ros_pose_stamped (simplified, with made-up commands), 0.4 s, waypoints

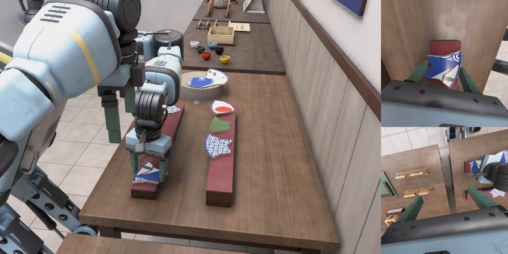R 376 -254 309, 0 0 -100, 0 100 0, 110. L 379 -65 43, -4 0 -100, -96 29 4, 72. Base. Camera 543 -831 625, -6 87 -49, 100 7 2
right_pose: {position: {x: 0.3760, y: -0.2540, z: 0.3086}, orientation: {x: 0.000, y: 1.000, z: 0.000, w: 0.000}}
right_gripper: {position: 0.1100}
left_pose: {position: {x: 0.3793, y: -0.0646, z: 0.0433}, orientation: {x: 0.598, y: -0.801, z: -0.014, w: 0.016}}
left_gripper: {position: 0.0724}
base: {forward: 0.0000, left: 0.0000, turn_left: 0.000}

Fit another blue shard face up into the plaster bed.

left_pose: {position: {x: 0.3835, y: -0.0270, z: 0.0678}, orientation: {x: 0.575, y: -0.818, z: -0.017, w: 0.012}}
left_gripper: {position: 0.0608}
